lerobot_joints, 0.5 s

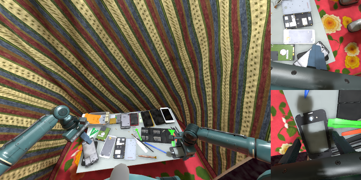R joints 34 56 -73 93 56 -62 -49, 363 -320 273, 0 0 -100, 100 0 0, 78. L joints 33 40 -41 88 80 -92 89, 415 199 406, -25 -43 -86, -86 50 0, 0. Torso joints 13. Base. Camera 115 -10 954, 79 -9 -61, -12 -99 0
{"right_j1.pos": 33.6, "right_j2.pos": 56.2, "right_j3.pos": -73.4, "right_j4.pos": 93.1, "right_j5.pos": 56.0, "right_j6.pos": -61.7, "right_j7.pos": -48.6, "right_grip.pos": 71, "left_j1.pos": 32.7, "left_j2.pos": 40.0, "left_j3.pos": -40.8, "left_j4.pos": 87.7, "left_j5.pos": 79.9, "left_j6.pos": -92.3, "left_j7.pos": 89.2, "left_grip.pos": 0, "t1.pos": 13.0, "forward.pos": 0.0, "left.pos": 0.0, "turn_left.pos": 0.0}

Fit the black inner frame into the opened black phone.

{"right_j1.pos": 33.5, "right_j2.pos": 56.1, "right_j3.pos": -73.5, "right_j4.pos": 92.9, "right_j5.pos": 55.9, "right_j6.pos": -61.5, "right_j7.pos": -48.6, "right_grip.pos": 67, "left_j1.pos": 32.7, "left_j2.pos": 40.0, "left_j3.pos": -40.8, "left_j4.pos": 87.7, "left_j5.pos": 79.9, "left_j6.pos": -92.3, "left_j7.pos": 89.1, "left_grip.pos": 0, "t1.pos": 13.0, "forward.pos": -0.1, "left.pos": 0.0, "turn_left.pos": 0.0}
